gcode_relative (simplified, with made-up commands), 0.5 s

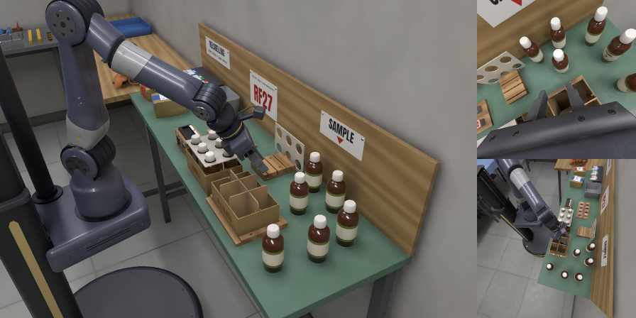R 398 -323 163, 49 -24 -84, -45 -89 -1, 39. Camera -135 -970 726, 49 68 -55, 79 -60 -5

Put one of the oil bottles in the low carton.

G91 G1 X59.7 Y-48.8 Z-1.6 A0.1 B0.7 C-14.2 S46.2
